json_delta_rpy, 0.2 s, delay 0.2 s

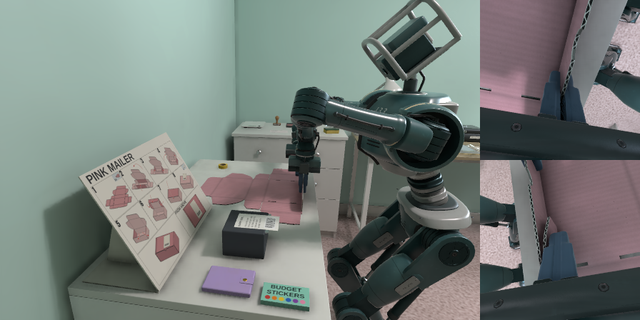R 360 -128 51, 2 67 -74, 100 -3 0, 0. L 342 6 37, 1 0 -100, -100 1 -1, 3. Base. Camera 379 1068 483, 17 -94 -30, -98 -18 -1

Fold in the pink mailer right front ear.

{"right": {"position": {"x": 14.7, "y": -16.7, "z": 28.4}, "rotation": {"roll": 0.3, "pitch": 0.0, "yaw": -1.3}}, "left": {"position": {"x": 7.6, "y": -0.8, "z": 1.0}, "grip": 0.00}}
